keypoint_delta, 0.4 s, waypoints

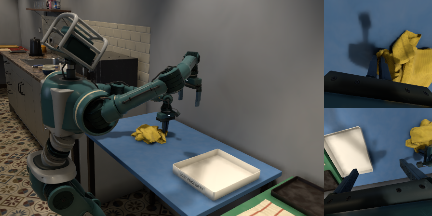R 151 392 1344, 0 100 0, -61 0 79, 110. L 51 671 1619, -1 100 1, -79 0 -61, 7. Base. Camera 1507, 2 31 95, 100 -5 0

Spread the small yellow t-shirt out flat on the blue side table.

R500500500 L483422482507501501499501495
